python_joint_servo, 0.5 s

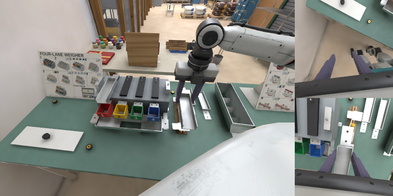R joints 94 76 -85 123 96 -96 80, 361 -330 1001, 1 1 -100, -54 -84 -1, 50. L joints 127 78 -101 125 111 -106 50, 319 335 1091, 0 0 -100, 1 -100 0, 61. Torso joints 389. Base. Head -27 46. Camera 141 -37 1358, 61 -32 -72, -46 -89 0
right.servo_j([1.638, 1.326, -1.480, 2.146, 1.670, -1.684, 1.395])
right.gripper.move(0.050)
left.servo_j([2.219, 1.363, -1.768, 2.181, 1.941, -1.848, 0.865])
left.gripper.move(0.061)
torso.move(0.389)
base.move(0.000, 0.000, 0.000)
head.move(-0.475, 0.808)

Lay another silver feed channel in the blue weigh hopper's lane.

right.servo_j([1.707, 0.951, -1.469, 1.680, 1.677, -1.767, 1.312])
right.gripper.move(0.046)
left.servo_j([2.220, 1.364, -1.768, 2.182, 1.941, -1.848, 0.865])
